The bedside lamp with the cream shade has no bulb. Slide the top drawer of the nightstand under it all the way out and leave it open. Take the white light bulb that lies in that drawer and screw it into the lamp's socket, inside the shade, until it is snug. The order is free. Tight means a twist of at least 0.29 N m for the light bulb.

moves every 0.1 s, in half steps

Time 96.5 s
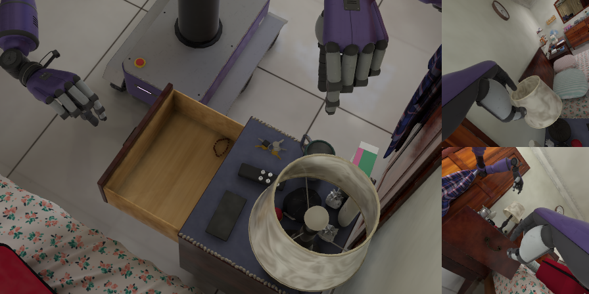C565 R417940481565551443545414475013t526554718i537610719m503576630r483570616l463569604e346915644 L572786418499586449502551586045t527468718i526369719m511424630r483430615l463431604e676807510

L502498503
hold
hold
hold
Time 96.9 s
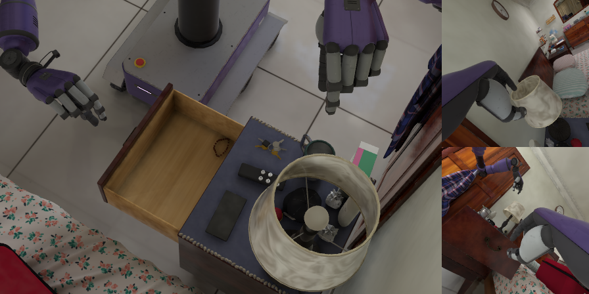C565 R417940481565551443545414475013t526554718i537610719m503576630r483570616l463569604e346915644 L572786418499586450503550586045t527468718i526369719m511424630r483430615l463431604e676807510

hold
hold
hold
hold
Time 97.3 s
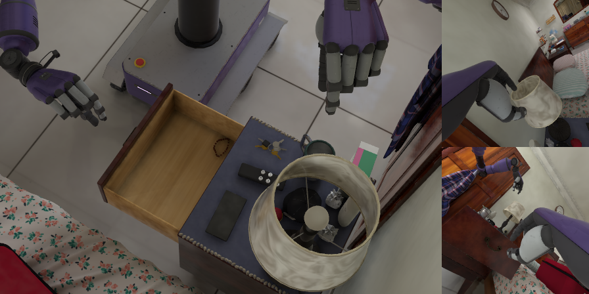C565 R417940481565551443545414475013t526554718i537610719m503576630r483570616l463569604e346915644 L572786418499587450503550586045t527468718i526369719m511424630r483430615l463431604e676807510

hold
hold
hold
hold
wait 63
done
